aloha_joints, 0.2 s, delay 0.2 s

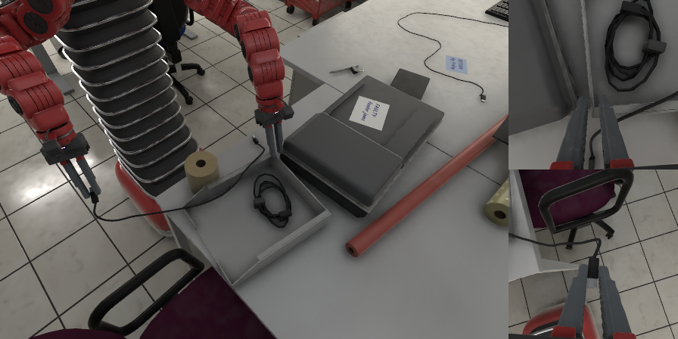R joints 42 1 36 37 72 -29 -144, 439 -356 120, 39 -10 -91, -37 -93 -6, 14. L joints -37 8 29 21 50 -30 -161, 636 87 88, 30 -6 -95, -16 -99 0, 13. Torso joints 735. Camera 981 -352 730, -42 43 -80, 69 72 2
[-0.640, 0.132, 0.505, 0.359, 0.864, -0.531, -2.805, 0.17, 0.732, 0.025, 0.628, 0.641, 1.265, -0.501, -2.512, 0.18, 0.735]

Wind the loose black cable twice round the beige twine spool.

[-0.700, 0.138, 0.484, 0.312, 0.806, -0.495, -2.882, 0.17, 0.732, 0.025, 0.628, 0.641, 1.264, -0.501, -2.512, 0.00, 0.735]
